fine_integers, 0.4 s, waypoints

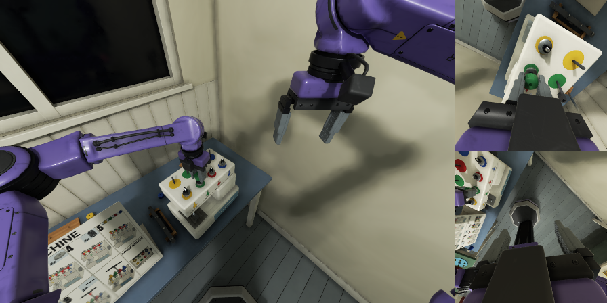R 388 -169 1268, 0 0 -100, 0 -100 0, 94. L 490 98 1007, 0 0 -100, 47 88 0, 27. Base. Camera 132 -2 1465, 73 -2 -68, -3 -100 0
38847,-16942,126761,-31401,-16,-28,9400,49022,9764,100733,-7595,-30473,18,2739,0,0,0

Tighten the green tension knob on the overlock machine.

38901,-16933,126730,-31402,-13,-22,9400,49154,9778,100714,-20370,-23885,20,34,5,0,-4
